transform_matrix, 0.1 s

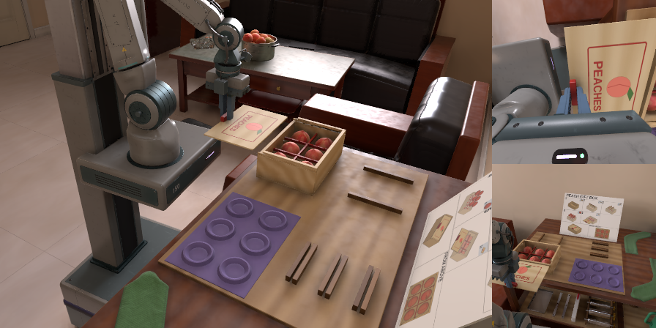R 249 92 881, -1 0 -100, 100 -7 -1, 11. Camera 718 -858 1401, -33 77 -54, 91 41 4
matrix: 0.073 0.997 -0.009 0.249 0.997 -0.073 0.000 0.092 0.000 -0.009 -1.000 0.881; gripper: 0.011

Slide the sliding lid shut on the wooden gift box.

matrix: 0.073 0.997 -0.001 0.259 0.997 -0.073 -0.004 0.093 -0.004 -0.001 -1.000 0.882; gripper: 0.000
